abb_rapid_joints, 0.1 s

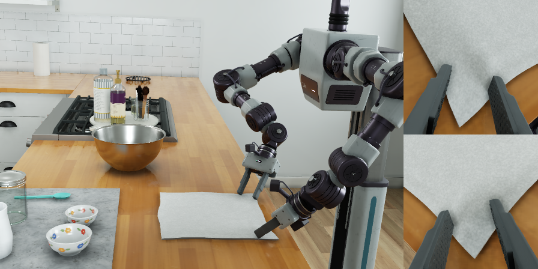R joints 68 -9 -114 104 -36 -61 -54, 367 226 922, 46 53 -72, 75 -66 0, 45. L joints 1 93 -58 98 3 23 -122, 371 463 922, 51 -48 -72, -68 -73 0, 45. Torso joints 842. Camera 681 1612 1510, -11 -96 -27, -99 10 5
T_ROB_R: MoveAbsJ [68.5,-8.7,-114.1,103.9,-36.2,-61.5,-53.7], vmax, fine, tool0;
T_ROB_R: g_MoveTo 44.6;
T_ROB_L: MoveAbsJ [1.4,93.2,-58.2,98.1,2.8,22.8,-122.3], vmax, fine, tool0;
T_ROB_L: g_MoveTo 44.8;
Set_torso [841.8];

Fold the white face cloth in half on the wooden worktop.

T_ROB_R: MoveAbsJ [68.5,-8.8,-114.3,103.6,-35.8,-61.2,-53.9], vmax, fine, tool0;
T_ROB_R: g_MoveTo 44.7;
T_ROB_L: MoveAbsJ [1.3,92.8,-58.1,97.7,2.6,22.9,-122.5], vmax, fine, tool0;
T_ROB_L: g_MoveTo 44.9;
